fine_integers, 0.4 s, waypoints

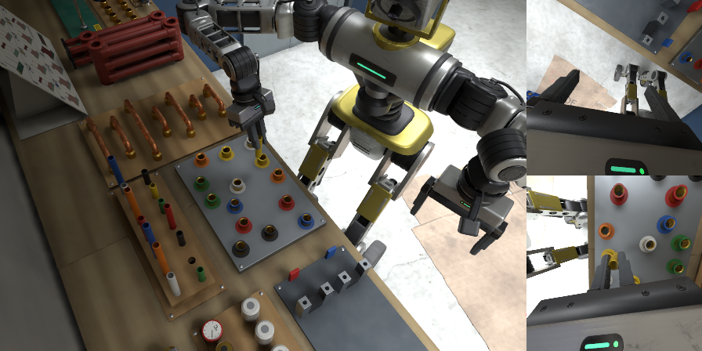R 323 -141 929, 1 31 -95, 100 -2 1, 14. L 319 310 1043, 0 0 -100, 0 -100 0, 110. Base. Camera 827 283 1682, -46 -37 -81, -66 75 4
32290,-14067,92928,-20700,-20410,-3353,1385,31938,31004,104311,31407,10,2,11000,0,0,0

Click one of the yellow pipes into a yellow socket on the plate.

29920,-14610,91150,-19851,-21139,-3085,0,31954,31001,104308,31415,8,7,11000,1,4,4
